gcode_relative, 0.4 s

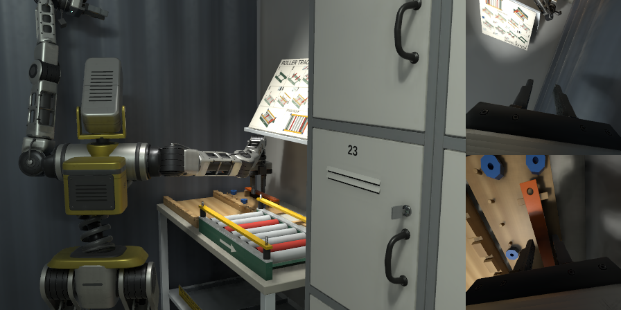R 510 -532 49, 0 0 -100, 43 -90 0, 36. L 312 43 757, 40 -87 -28, 88 45 -13, 41. Camera -1613 -412 551, 99 -1 -16, -1 -100 -1

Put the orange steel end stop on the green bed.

T1 G91 G1 X0.0 Y0.3 Z-5.9
